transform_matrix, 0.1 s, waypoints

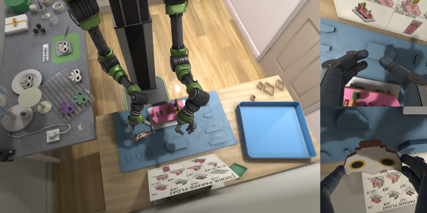R 616 -82 102, 69 20 -70, -18 98 10, 97, tips 0 -59 145, 12 55 147, -12 56 146. L 676 145 201, 39 0 -92, 16 -99 6, 19, tips 0 19 145, 12 -18 146, -12 -18 147. Base. Camera 904 -37 1172, -38 8 -92, 23 97 -1
right matrix: -0.704 -0.183 0.686 0.616 -0.060 0.978 0.199 -0.082 -0.708 0.099 -0.700 0.102; gripper: 0.097; thumb: 0.000 -0.059 0.145; index: 0.012 0.055 0.147; middle: -0.012 0.056 0.146
left matrix: 0.908 0.157 0.389 0.676 0.170 -0.985 0.001 0.145 0.383 0.065 -0.921 0.201; gripper: 0.019; thumb: 0.000 0.019 0.145; index: 0.012 -0.018 0.146; middle: -0.012 -0.018 0.147
base: 0.000 0.000 0.000

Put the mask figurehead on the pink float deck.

right matrix: -0.529 -0.303 0.792 0.618 -0.091 0.949 0.302 -0.072 -0.844 0.088 -0.530 0.132; gripper: 0.083; thumb: 0.000 -0.053 0.146; index: 0.012 0.052 0.146; middle: -0.012 0.051 0.147
left matrix: 0.907 0.161 0.388 0.677 0.172 -0.985 0.006 0.145 0.383 0.061 -0.922 0.201; thumb: 0.000 0.018 0.145; index: 0.012 -0.017 0.146
base: 0.000 0.000 0.001
